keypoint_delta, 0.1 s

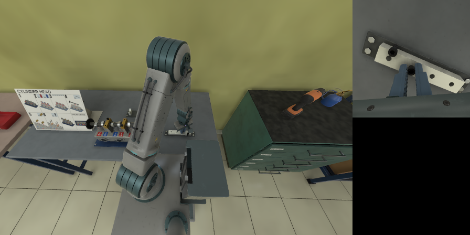R 45 722 403, 0 100 0, -88 0 -47, 12. Base. Head -89 54. Camera 766, 0 81 58, 100 0 0

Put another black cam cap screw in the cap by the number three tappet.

R500483500490500495510500506 B500500500 E500500
